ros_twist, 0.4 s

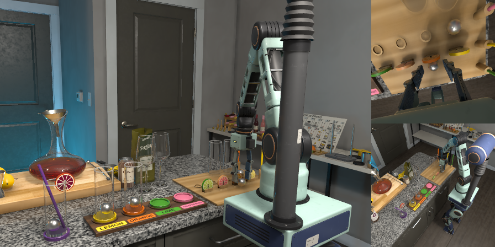R 383 -187 976, 1 0 -100, 0 -100 0, 62. Base. Camera -521 728 1397, 81 -56 -16, -57 -82 2

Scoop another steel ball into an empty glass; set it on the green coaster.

twist: {linear: {x: 0.053, y: 0.027, z: 0.131}, angular: {x: -0.08, y: -0.11, z: -0.17}}
gripper: {position: 0.073}
cmd_vel: {linear: {x: 0.000, y: 0.000}, angular: {z: 0.000}}
